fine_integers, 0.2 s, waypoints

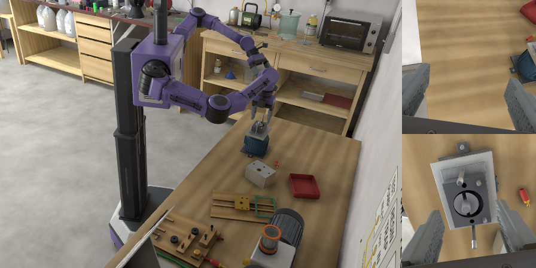R 542 -46 181, 0 0 -100, 94 -35 0, 66. L 561 281 272, 57 -51 -64, -66 -75 0, 94. Base. Camera 393 -1442 934, -8 84 -53, 99 13 6
54220,-4642,18093,25818,17899,12,6568,56128,28082,27199,24384,-9141,11340,9400,0,0,0

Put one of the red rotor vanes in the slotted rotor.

53096,-7376,20541,25823,17904,-26,6568,56113,28059,27220,24387,-9142,11342,9400,1,-3,-3
